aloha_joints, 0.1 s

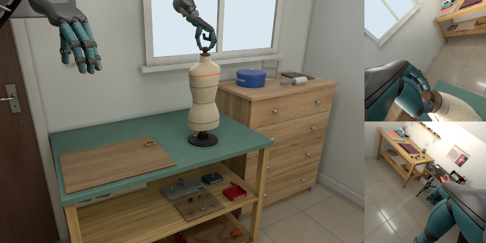R joints 14 26 -12 136 14 -109 40, 456 -232 553, 2 7 -100, 97 -25 0, 96, tips 15 -12 123, 21 106 124, 4 106 125, -13 107 122. L joints -9 130 -43 115 11 -9 125, 393 589 486, 0 1 -100, -93 -37 0, 23, tips 16 -29 123, 24 -66 124, 6 -67 125, -10 -40 63. Torso joints 688. Base. Camera 896 -635 649, -42 82 -38, 89 45 -1
[-0.162, 2.274, -0.754, 2.011, 0.198, -0.159, 2.177, 0.24, 0.016, -0.029, 0.123, 0.024, -0.066, 0.124, 0.006, -0.067, 0.125, -0.010, -0.040, 0.063, 0.245, 0.453, -0.207, 2.381, 0.241, -1.900, 0.702, 1.00, 0.015, -0.012, 0.123, 0.021, 0.106, 0.124, 0.004, 0.106, 0.125, -0.013, 0.107, 0.122, 0.688, 0.000, 0.000, 0.000]

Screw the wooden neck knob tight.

[-0.016, 2.169, -0.834, 1.917, 0.004, 0.080, 1.995, 0.08, 0.017, -0.050, 0.117, 0.022, -0.055, 0.121, 0.005, -0.054, 0.120, -0.010, -0.040, 0.060, 0.246, 0.453, -0.208, 2.381, 0.241, -1.900, 0.702, 1.00, 0.015, -0.012, 0.123, 0.021, 0.106, 0.124, 0.004, 0.106, 0.125, -0.013, 0.107, 0.122, 0.688, 0.000, 0.000, 0.000]
